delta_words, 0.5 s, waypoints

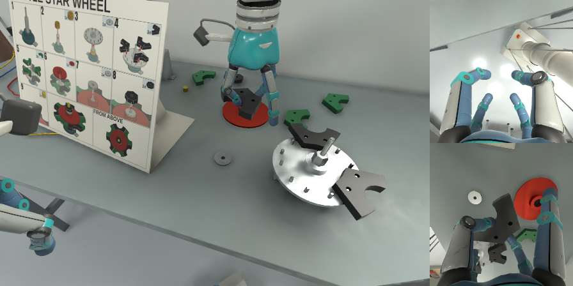R 66 211 318, 5 100 3, 89 -6 45, 30, tips 0 -23 121, 85 0 117, 0 21 121, -76 0 121. L -198 202 45, 0 100 0, 97 0 25, 50, tips 0 31 123, 32 0 123, 0 -32 123, -31 0 123. Base. Head -29 47. Camera 331, 0 73 68, 100 0 0

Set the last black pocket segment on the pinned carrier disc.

R right 45 up 7 near 110 cw 13 close 15t500517492i500500500m500477488r500500500 L right 0 open 1t500500500i500500500m500501500r500500500 B500500500
